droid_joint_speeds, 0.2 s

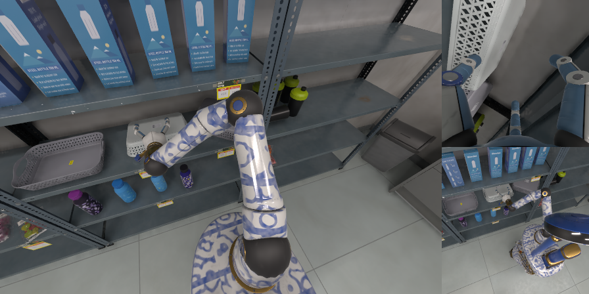R joints 15 51 64 121 37 -77 -53, 620 229 548, 96 3 -26, 26 0 97, 125, tips 0 -71 147, 61 35 147, -61 35 147. Torso joints 498. Base. Camera 14 126 1063, 62 -21 -75, -32 -95 0

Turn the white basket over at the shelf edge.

[-0.19, 0.37, -0.31, 0.10, -0.36, -0.32, 0.27, 0.12, 0.000, 0.000, 0.000, 0.000, 0.000, 0.000, 0.000, 0.000, 0.000, -0.003, 0.000, 0.000, 0.00]
